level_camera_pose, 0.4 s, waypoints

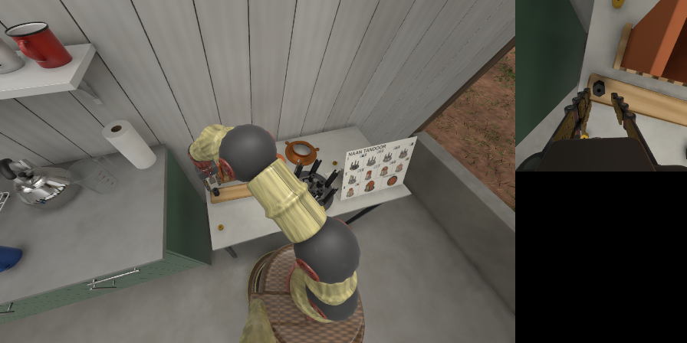R -228 810 433, 1 100 0, 85 -1 52, 42. Base. Camera 923, 0 84 54, 100 -1 0
R443702358501600500585499552042 B500500500

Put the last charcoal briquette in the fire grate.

R442716358499600500585501553042
